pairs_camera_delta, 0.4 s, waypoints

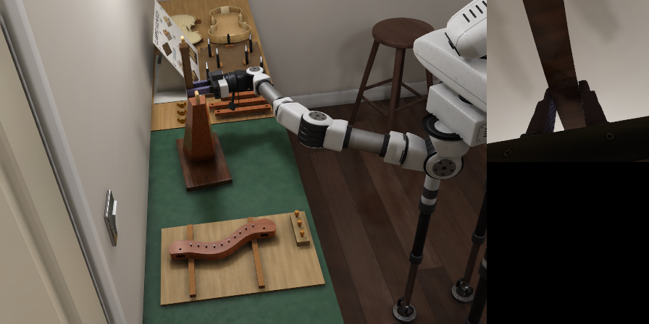R -177 -240 1843, -97 19 -14, 22 56 -80, 30. Camera 1166, -7 -78 -62

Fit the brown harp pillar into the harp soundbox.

position x=+1 y=+12 z=+9 rotation rx=+0.0 ry=+0.3 rz=+0.3 grip=-30
